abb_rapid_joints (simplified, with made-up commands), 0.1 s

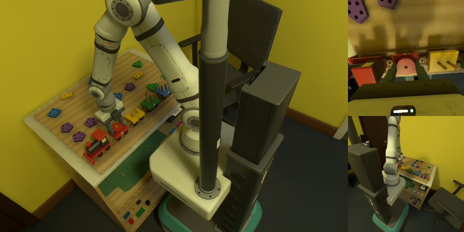R joints -24 20 134 0 26 24, 397 149 836, 0 0 -100, 0 -100 0, 49. Torso joints 444. Base. Camera -268 459 1620, 47 -48 -74, -77 -63 -9
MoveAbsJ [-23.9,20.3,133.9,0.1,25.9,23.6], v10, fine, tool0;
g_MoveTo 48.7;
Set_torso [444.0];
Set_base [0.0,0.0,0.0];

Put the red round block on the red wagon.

MoveAbsJ [-23.9,20.5,134.0,0.1,25.6,23.6], v10, fine, tool0;
g_MoveTo 39.1;
